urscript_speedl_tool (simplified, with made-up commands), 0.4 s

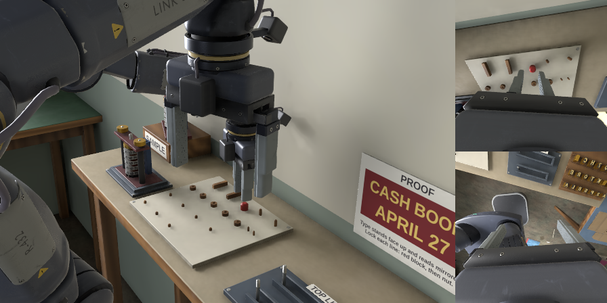R -9 268 555, 0 100 0, 78 0 -62, 110. L 32 524 985, 0 100 0, 35 0 -94, 30. Camera 567, 0 41 91, 100 0 0

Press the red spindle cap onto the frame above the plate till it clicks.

right: speedl(in_tool([0.000, 0.000, 0.000, 0.00, 0.00, 0.00]), a=5)
right: rq_move(0)
left: speedl(in_tool([0.007, 0.005, 0.024, 0.00, 0.01, -0.06]), a=5)
left: rq_move(185)
